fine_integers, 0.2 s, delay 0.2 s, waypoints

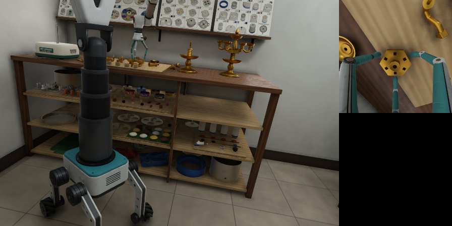R 462 -683 831, 3 -6 -100, 49 87 -3, 99, tips 0 -56 199, 48 28 200, -48 28 200. Base. Camera -877 544 1016, 58 -75 -33, -76 -64 10
46243,-68254,83147,7917,29938,-740,9851,0,-5568,19949,4843,2769,19970,-4806,2776,19975,0,0,0

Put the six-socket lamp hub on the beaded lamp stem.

46336,-68345,82746,7909,29909,-731,9769,0,-5328,19949,4624,2689,19957,-4622,2680,19975,5,28,1
